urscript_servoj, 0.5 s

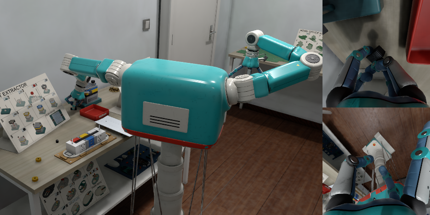R joints 86 77 -55 122 113 -101 -112, 354 -273 359, 0 0 -100, -100 0 0, 19, tips 0 -16 123, 93 0 111, 0 16 123, -96 0 108. L joints 33 85 -65 69 -100 62 -71, 333 725 34, -11 31 -95, 32 -89 -32, 0, tips 0 -18 98, 17 0 127, 0 -19 87, -9 0 122. Torso joints 492. Base. Camera -1283 -352 912, 87 28 -41, 32 -95 4
servoj([1.5037, 1.3452, -0.9658, 2.1298, 1.9641, -1.7682, -1.9624]) # right
rq_move(217) # right
set_thumb([0.000, -0.016, 0.123]) # right
set_index([0.093, 0.000, 0.111]) # right
set_middle([0.000, 0.016, 0.123]) # right
set_ring([-0.096, 0.000, 0.108]) # right
servoj([0.5773, 1.4833, -1.1375, 1.2063, -1.7384, 1.0794, -1.2474]) # left
rq_move(255) # left
set_thumb([0.000, -0.018, 0.098]) # left
set_index([0.017, 0.000, 0.127]) # left
set_middle([0.000, -0.019, 0.087]) # left
set_ring([-0.009, 0.000, 0.122]) # left
set_torso([0.492])
set_base([0.000, 0.000, 0.0000])

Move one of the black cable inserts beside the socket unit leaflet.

servoj([1.5032, 1.3447, -0.9663, 2.1286, 1.9633, -1.7680, -1.9634]) # right
set_index([0.096, 0.000, 0.108]) # right
set_ring([-0.096, 0.000, 0.109]) # right
servoj([0.5541, 1.7156, -1.1079, 1.6154, -1.7390, 1.1264, -1.0574]) # left
set_thumb([0.000, -0.022, 0.090]) # left
set_index([0.008, 0.000, 0.124]) # left
set_middle([0.000, -0.019, 0.091]) # left
set_ring([-0.004, 0.000, 0.119]) # left
set_base([0.000, 0.000, 0.0003])
